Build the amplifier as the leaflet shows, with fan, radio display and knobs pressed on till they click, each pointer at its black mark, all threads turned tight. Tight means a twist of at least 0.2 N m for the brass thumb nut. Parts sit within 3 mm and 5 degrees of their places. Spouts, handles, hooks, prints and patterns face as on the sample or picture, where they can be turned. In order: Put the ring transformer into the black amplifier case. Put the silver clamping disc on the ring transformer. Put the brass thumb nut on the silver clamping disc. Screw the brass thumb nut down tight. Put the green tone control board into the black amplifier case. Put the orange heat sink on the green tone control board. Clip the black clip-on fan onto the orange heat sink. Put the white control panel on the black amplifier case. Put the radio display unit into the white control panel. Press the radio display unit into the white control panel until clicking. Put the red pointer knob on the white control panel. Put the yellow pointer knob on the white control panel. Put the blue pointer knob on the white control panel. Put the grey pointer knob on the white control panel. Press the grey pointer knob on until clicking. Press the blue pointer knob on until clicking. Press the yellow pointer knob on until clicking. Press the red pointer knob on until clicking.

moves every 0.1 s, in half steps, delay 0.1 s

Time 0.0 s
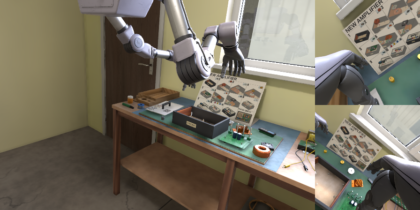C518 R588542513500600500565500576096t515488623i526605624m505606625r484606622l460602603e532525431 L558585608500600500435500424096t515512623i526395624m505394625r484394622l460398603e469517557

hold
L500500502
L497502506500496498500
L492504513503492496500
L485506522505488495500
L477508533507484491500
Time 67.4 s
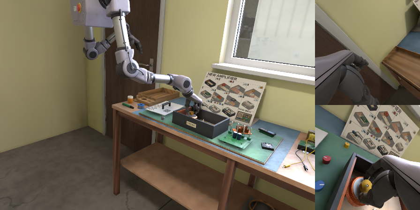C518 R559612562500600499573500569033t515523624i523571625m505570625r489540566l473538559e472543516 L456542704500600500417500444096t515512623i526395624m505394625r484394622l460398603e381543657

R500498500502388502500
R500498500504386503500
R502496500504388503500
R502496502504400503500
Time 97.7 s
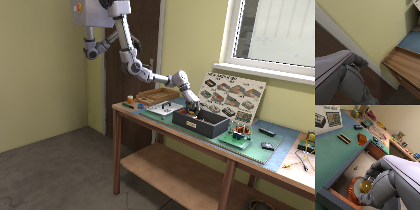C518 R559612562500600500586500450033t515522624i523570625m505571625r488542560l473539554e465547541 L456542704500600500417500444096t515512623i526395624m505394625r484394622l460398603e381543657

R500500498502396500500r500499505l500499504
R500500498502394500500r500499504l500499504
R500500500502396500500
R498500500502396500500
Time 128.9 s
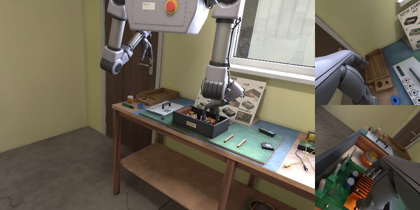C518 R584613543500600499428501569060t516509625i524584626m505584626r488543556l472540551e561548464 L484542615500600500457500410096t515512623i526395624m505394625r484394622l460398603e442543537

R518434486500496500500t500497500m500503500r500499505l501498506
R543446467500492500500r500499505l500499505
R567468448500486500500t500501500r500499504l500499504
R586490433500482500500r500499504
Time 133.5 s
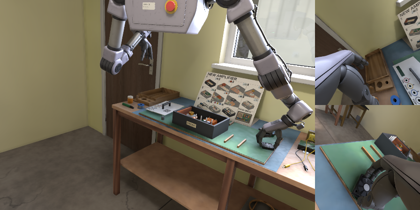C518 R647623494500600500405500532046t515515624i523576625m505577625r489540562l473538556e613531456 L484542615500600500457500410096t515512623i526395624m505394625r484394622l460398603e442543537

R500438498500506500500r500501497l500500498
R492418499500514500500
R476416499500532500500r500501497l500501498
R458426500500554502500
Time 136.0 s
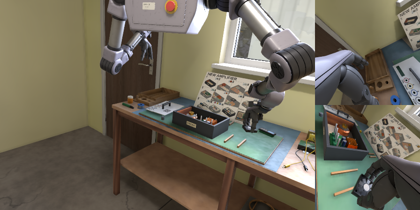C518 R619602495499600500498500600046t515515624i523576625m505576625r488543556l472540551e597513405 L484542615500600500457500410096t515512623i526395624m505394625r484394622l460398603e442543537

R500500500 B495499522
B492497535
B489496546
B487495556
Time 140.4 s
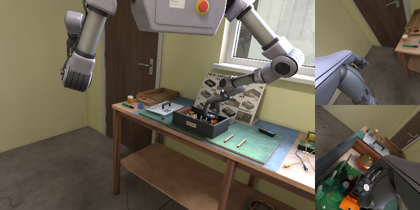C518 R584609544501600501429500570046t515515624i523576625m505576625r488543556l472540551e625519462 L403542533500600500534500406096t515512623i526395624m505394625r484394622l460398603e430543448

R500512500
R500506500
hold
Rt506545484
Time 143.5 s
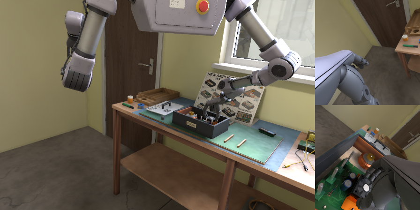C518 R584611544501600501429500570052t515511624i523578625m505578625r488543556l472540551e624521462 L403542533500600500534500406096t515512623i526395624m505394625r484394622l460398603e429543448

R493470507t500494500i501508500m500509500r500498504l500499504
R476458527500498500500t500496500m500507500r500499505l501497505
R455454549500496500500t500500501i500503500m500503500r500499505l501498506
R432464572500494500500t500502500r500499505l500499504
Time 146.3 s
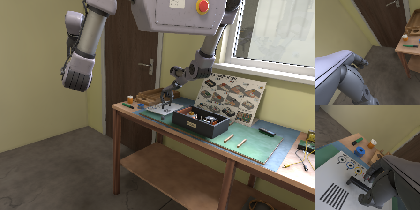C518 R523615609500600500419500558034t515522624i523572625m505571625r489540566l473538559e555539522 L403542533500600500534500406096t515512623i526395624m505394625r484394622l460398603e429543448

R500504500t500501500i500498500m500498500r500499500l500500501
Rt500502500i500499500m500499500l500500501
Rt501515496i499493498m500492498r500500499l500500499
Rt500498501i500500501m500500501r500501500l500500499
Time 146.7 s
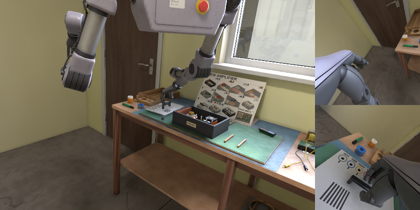C518 R523615609500600500419500558019t516532623i522566624m505566624r489540565l473538559e555539522 L403542533500600500534500406096t515512623i526395624m505394625r484394622l460398603e429543448

Rt499497501i500499501m500498501r500500501l500500501
Rt499491502i500499501m500498502l500500501
Ri500496500
Ri500496500m500495500
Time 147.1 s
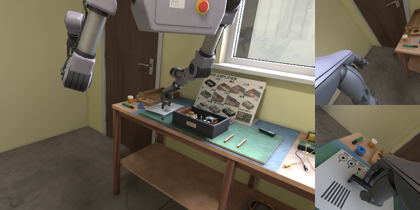C518 R523615609500600500419500558021t515528624i522564625m505563626r489540566l473538560e555539522 L403542533500600500534500406096t515512623i526395624m505394625r484394622l460398603e429543448

Ri500496500m500499499
Ri500496500
Ri500495500m500501500
Rt501506499i500497499m500498499
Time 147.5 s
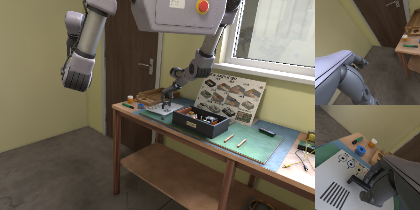C518 R523615609500600500419500558019t515527624i522559625m505562625r489540566l473538560e555539522 L403542533500600500534500406096t515512623i526395624m505394625r484394622l460398603e429543448

Rt502521494i499491497m500491497r500500498l500500498
Rt504533486i499485493m500484492r500500497
Rt504532485i499483492m500485493r500500497l500500497
Rt504531485i498481492m500485493r500500497
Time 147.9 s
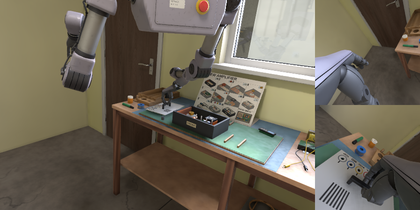C518 R523615609500600500419500558007t515535622i521557624m505557623r489540563l473538557e555539522 L403542533500600500534500406096t515512623i526395624m505394625r484394622l460398603e429543448

R500492500r500500497l500500498
R500482500r500500497l500500498
R500464500r500500497l500500498
R502446500500498500500
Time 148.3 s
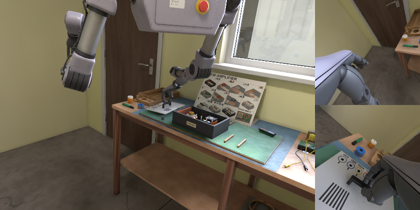C518 R523612608500600500419500558007t515535623i521557625m505557624r489540560l473538554e556540520 L403542533500600500534500406096t515512623i526395624m505394625r484394622l460398603e429543448

R507430493500494500500r500501497l500501498
R515424482500486500500
R527432467500478500500
R538448455500468500500i499481491r500501499l500501498
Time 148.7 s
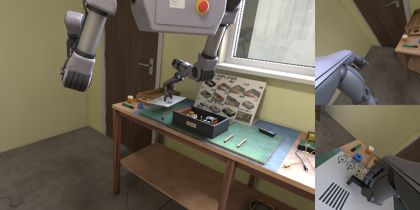C518 R526597605500600501414500551006t515535623i521557625m505557624r488541557l473538553e561542516 L403542533500600500534500406096t515512623i526395624m505394625r484394622l460398603e429543448

R550470440498458500500
R558486429498452500500
R563496422498448500500m500485492r500502499l500501500
R565500420498446500500
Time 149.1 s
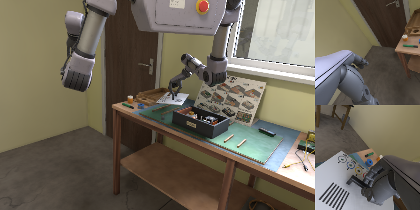C518 R537593591501600501402501521006t515535623i521557625m505557624r488542556l472540551e576544510 L403542533500600500534500406096t515512623i526395624m505394625r484394622l460398603e429543448

R565502420498446500500
R565502420498446500500
R565502420498446502500
R565502422498446502500
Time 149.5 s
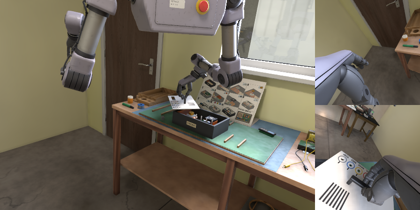C518 R550593574501600501401501483006t515535623i521557625m505557624r488543555l472540551e592541503 L403542533500600500534500406096t515512623i526395624m505394625r484394622l460398603e429543448

R565500422498444500500
R565500420498446500500
R560502425498450500500
R557502431498452500500
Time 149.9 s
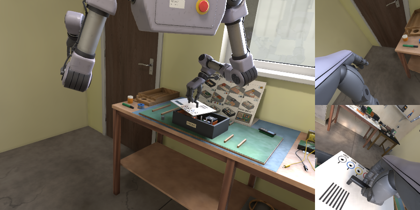C518 R563593558501600501415502448006t515535623i521557625m505557624r488543555l472540551e604537497 L403542533500600500534500406096t515512623i526395624m505394625r484394622l460398603e429543448

R546502443500460500500
R536500454500470500500
R526500469498480500500
R516500482498486500500
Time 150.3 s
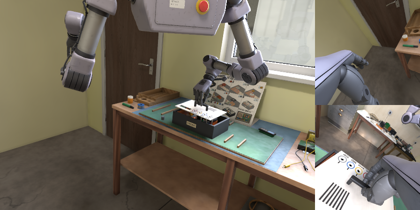C518 R571593548501600502429502429006t515535623i521557625m505557624r488543555l472540551e611534493 L403542533500600500534500406096t515512623i526395624m505394625r484394622l460398603e429543448

R507500493
R503500496
hold
hold
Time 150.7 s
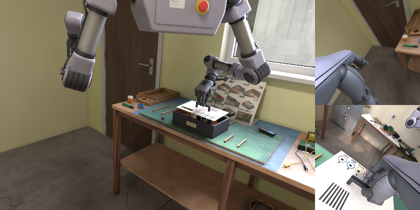C518 R572593547501600501431501427006t515535623i521557625m505557624r488543555l472540551e612534492 L403542533500600500534500406096t515512623i526395624m505394625r484394622l460398603e429543448

R500500500498500502500
R500500500496500503500t505530486
R500500502493498505500
R500500502493498505500
hold
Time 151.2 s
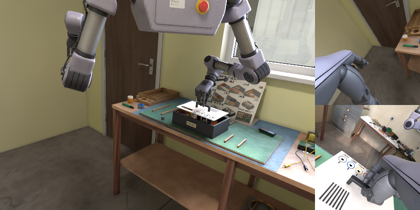C518 R572593547498600498432497427006t516535623i521557625m505557624r488543555l472540551e611534494 L403542533500600500534500406096t515512623i526395624m505394625r484394622l460398603e430543448

hold
R500508500502500500500
R500518500504498499500
R498524498504496497500
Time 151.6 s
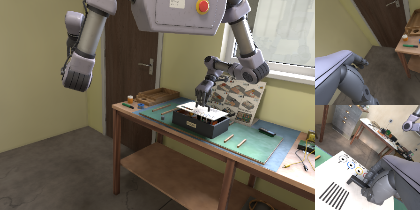C518 R572594547497600497432496427006t516535623i521557625m505557624r488543555l472540551e610534494 L403542533500600500534500406096t515512623i526395624m505394625r484394622l460398603e430543448

R498524500504496497500
R498520500
R500514500502500498500
R502508498
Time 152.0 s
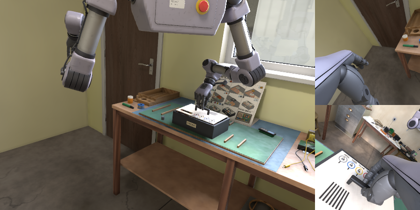C518 R572599547499600500434499425006t516535623i521557625m505556624r488543555l472540551e607537492 L403542533500600500534500406096t515512623i526395624m505394625r484394622l460398603e430543448

R504504499
R504502497
hold
R500500498498500498500
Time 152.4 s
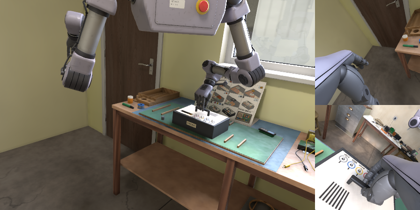C518 R572600547500600500433500425006t516535623i521557625m505556624r488543555l472540551e607537492 L403542533500600500534500406096t515512623i526395624m505394625r484394622l460398603e429543448

R498500498
R496502497
R497502496
R498504500498500502500
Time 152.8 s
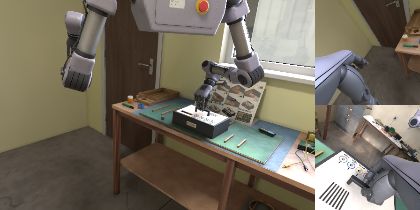C518 R572600546501600500433500425006t516535623i521557625m505556624r488543555l472540551e606537492 L403542533500600500534500406096t515512623i526395624m505394625r484394622l460398603e429543448

R502504502495500505500
R501506504
R501506504497500504500
hold
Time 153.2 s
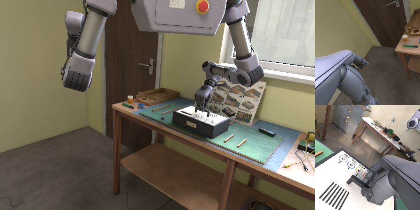C518 R572601547498600497433497425006t516535623i521557625m505556624r488543555l472540551e605537493 L403542533500600500534500406096t515512623i526395624m505394625r484394622l460398603e429543448

R500502502
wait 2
Rt502516494i499490496m500492496
R500500502t501500500i500499500m500499500
Rt500499500i500501500m500501500
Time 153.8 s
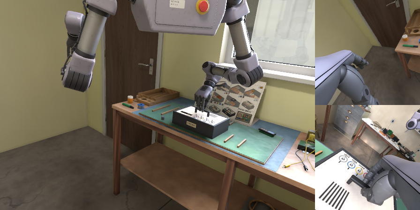C518 R572601547497600497434496425008t516534623i521557625m505557624r488543555l472540551e605537494 L403542533500600500534500406096t515512623i526395624m505394625r484394622l460398603e429543448

R500498500
R500498500t500500499i500501500m500501500
R502496500i500501500m500501500
R506484501t500496500i500505500m500505500
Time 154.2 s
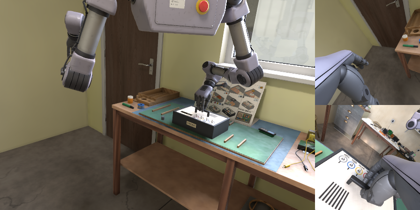C518 R572600547497600497433496425012t516532623i522559625m505559624r488543555l472540551e606537494 L403542533500600500534500406096t515512623i526395624m505394625r484394622l460398603e429543448

R516474498500500498500t499491501i501510500m500509500r500498505l500499504
R543470494504498497500t499489501i501512500m500512501r500497506
R566474490506498497500t499490501i501511500m500511501r500498507l500499505
R564484492504498497500t500495501r500499505l500499504
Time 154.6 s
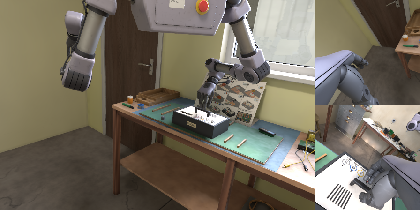C518 R580595546500600499434499425035t515521624i523572625m505571625r489541561l473539556e617529493 L403542533500600500534500406096t515512623i526395624m505394625r484394622l460398603e429543448

R545492496502498498500r500500504l500499504
R519498496l500499502
hold
hold
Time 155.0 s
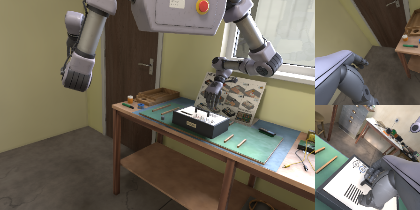C518 R586594545500600500435501424040t515519624i523575625m505574625r489541565l473538559e624524493 L403542533500600500534500406096t515512623i526395624m505394625r484394622l460398603e429543448

hold
Rr500499501
hold
B500493495
B499481488
B498467479
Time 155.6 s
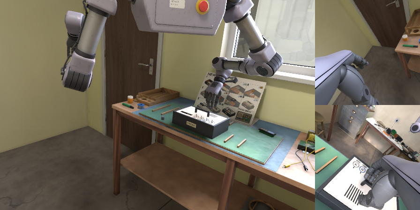C518 R587594545500600500434500425040t515519624i523575625m505574625r489540566l473538559e627524493 L404542534500600500533500406096t515512623i526395624m505394625r484394622l460398603e432543450

B497454471
B496444464
B495438460
B494436459
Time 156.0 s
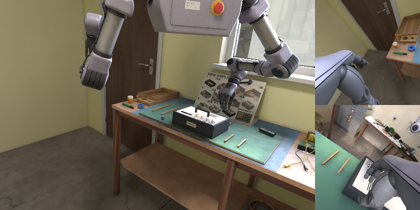C518 R615594544500600500428501431040t515519624i523575625m505574625r489540566l473538559e651524487 L431542549500600500525500403096t515512623i526395624m505394625r484394622l460398603e453543464

B494435458
B495438460
B496445465
B496455471
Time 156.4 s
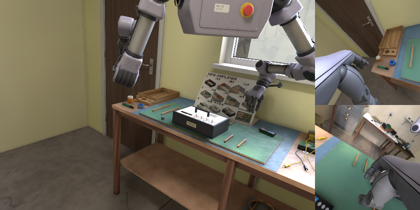C518 R651594537500600500420501440040t515519624i523575625m505574625r489540566l473538559e679524477 L469543564500600500513500401096t515512623i526395624m505394625r484394622l460398603e480543477

B497466478
B499480486
hold
hold
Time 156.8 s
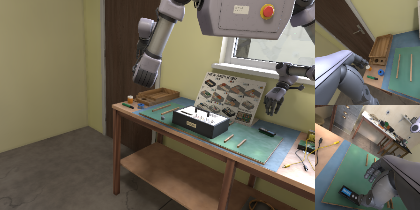C518 R667594533500600500417500445040t515519624i523575625m505574625r489540566l473538559e689524473 L488543570500600500507500400096t515512623i526395624m505394625r484394622l460398603e490543481

hold
hold
hold
hold
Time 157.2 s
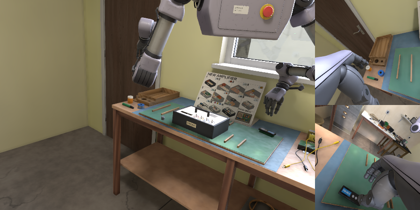C518 R666594533500600500417500444040t515519624i523575625m505574625r489540566l473538559e688524473 L487542570500600500507500400096t515512623i526395624m505394625r484394622l460398603e490543481

R500510500
R500524500
R496546499
R494564499
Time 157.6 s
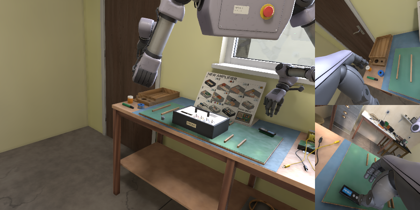C518 R666597533500600500417500444040t515519624i523575625m505574625r489540566l473538559e684528473 L487542570500600500507500400096t515512623i526395624m505394625r484394622l460398603e490543481

R494578499
R494584499
R496576499
R496562499
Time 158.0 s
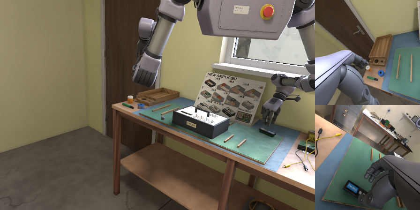C518 R665614533500600500417500444040t515519624i523575625m505574625r489540566l473538559e672537477 L487542570500600500507500400096t515512623i526395624m505394625r484394622l460398603e490543481

R498542500
R498526500
R500512500
hold
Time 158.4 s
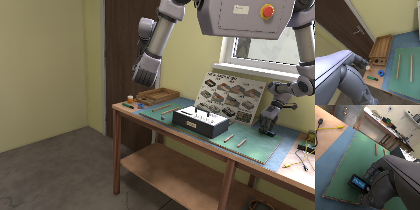C518 R665622533500600500417500444040t515519624i523575625m505574625r489540566l473538559e668539479 L487542570500600500507500400096t515512623i526395624m505394625r484394622l460398603e490543481

hold
R500500500
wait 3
R498500500
hold
hold
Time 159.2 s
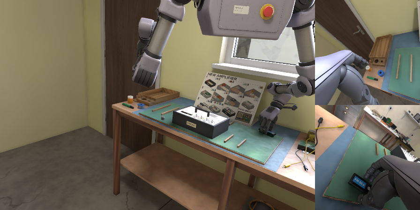C518 R664622533500600500417500444040t515519624i523575625m505574625r489540566l473538559e668539479 L487542570500600500507500400096t515512623i526395624m505394625r484394622l460398603e490543481

hold
Rt500502500i500499500m500499500
Rt500505500i500496500m500495500
Rt500505500i500496500
Rt500505500i500496500m500495500
Rt500504500i500496500m500495500
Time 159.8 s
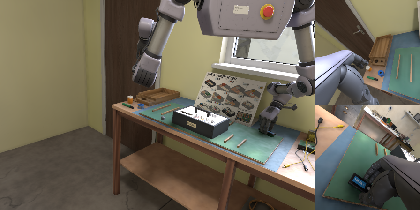C518 R664622533500600500417500444030t515525624i523571625m505569625r489540566l473538559e668539479 L487542570500600500507500400096t515512623i526395624m505394625r484394622l460398603e490543481

Rt500504500i500496500m500495500
Rt500499500i500496500m500501500
Rt500501500i500500501m500499500
Rt501510498i500497499m500495498r500500499
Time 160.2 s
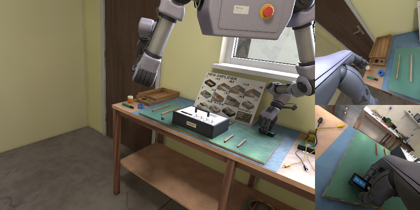C518 R664622533500600500417500444028t515525625i522568626m505568626r489540566l473538559e668539479 L487542570500600500507500400096t515512623i526395624m505394625r484394622l460398603e490543481

Rt501518495i499493498m500491497r500500497l500500498
R500498500t502523493i499490497m500489496
R500486500r500500497l500500497
R500468500i499489497m500488496r500500497
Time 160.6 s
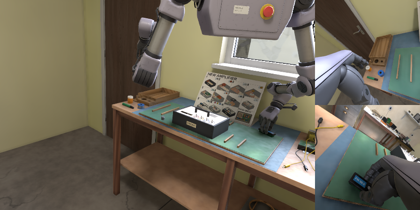C518 R664621533500600500417500444024t515528624i522567625m505567625r489540563l473538557e668539479 L487542570500600500507500400096t515512623i526395624m505394625r484394622l460398603e490543481

R500438500r500500497l500500498
R502412500500502500500r500500497l500500498
R504400501500514500500
R502402500500532502500m500489496r500501497l500501498
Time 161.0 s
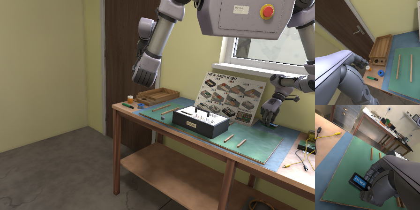C518 R665605533501600501415501447024t515528624i522567625m505567625r489540559l473538554e680532473 L487542570500600500507500400096t515512623i526395624m505394625r484394622l460398603e490543481

R500420500500554502500
R500446500497570504500
R500472502499580504500r500501499l500501498
R502490502500584502500
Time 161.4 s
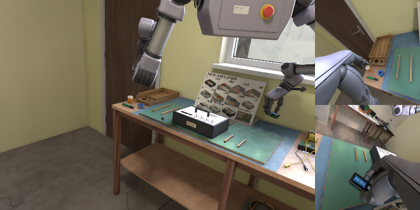C518 R665592533501600500401501490024t515528624i522567625m505567625r488541557l473539552e700510467 L487542570500600500507500400096t515512623i526395624m505394625r484394622l460398603e489543481

R500498502500582502500
R500500502500584502500r500501499l500501499
R504502503502584500500
R502502502502584500500
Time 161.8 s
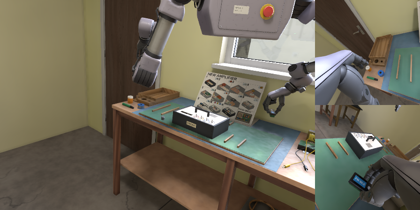C518 R665592533500600498411501546024t515528624i522567625m505567625r488542556l472540551e707495463 L487542570500600500507500400096t515512623i526395624m505394625r484394622l460398603e489543481

R500500502502582502500
R497500504502582502500
R502500502502582500500
R500500502502582498500
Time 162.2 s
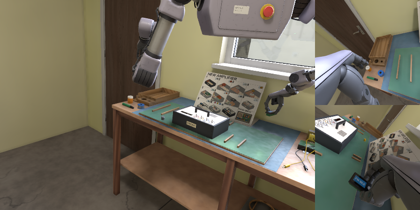C518 R665592534498600499451500587024t515528624i522567625m505567625r488542556l472540550e698502447 L487542570500600500507500400096t515512623i526395624m505394625r484394622l460398603e490543481

R502500502502584498500
R501502504502582498500
R502502502500584498500
R500502502500584498500
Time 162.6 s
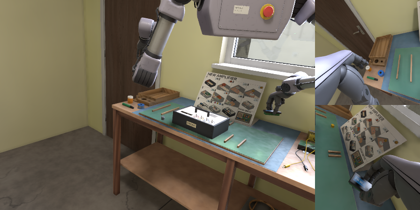C518 R665592534498600500507500600024t515528624i522567625m505567625r488542556l472540550e677517434 L487542570500600500507500400096t515512623i526395624m505394625r484394622l460398603e490543481

R500502502500582498500
R502502502500582500500
R502502502500584500500
R502502502498582498500
